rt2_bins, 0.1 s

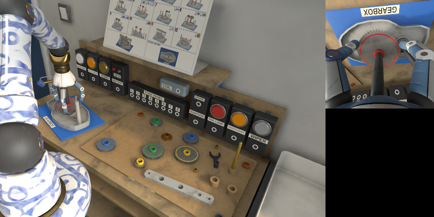R 456 356 82, 0 0 -100, 75 66 0, 100, tips 0 -59 147, 50 29 147, -51 28 147. Base. Camera -122 -467 685, 72 43 -55, 54 -84 7

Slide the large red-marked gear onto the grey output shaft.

0 128 128 129 128 127 128 68 128 126 128 129 129 128 127 129 128 128 128 128
